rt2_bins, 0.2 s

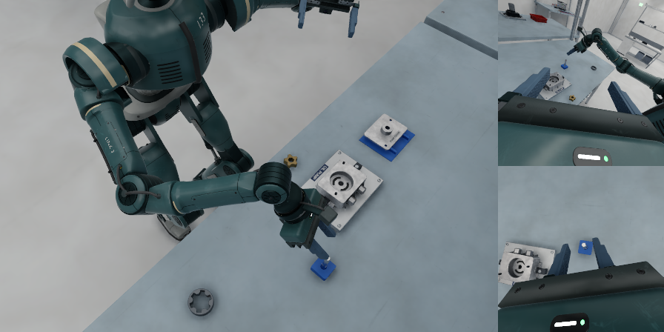R 686 -132 143, 58 21 -79, 35 -94 1, 43. L 378 231 315, 54 -82 -21, -82 -57 10, 110. Base. Camera 774 -471 928, -36 40 -84, 73 68 1

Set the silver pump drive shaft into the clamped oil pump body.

0 129 128 122 128 128 128 156 128 128 128 128 128 128 0 128 128 128
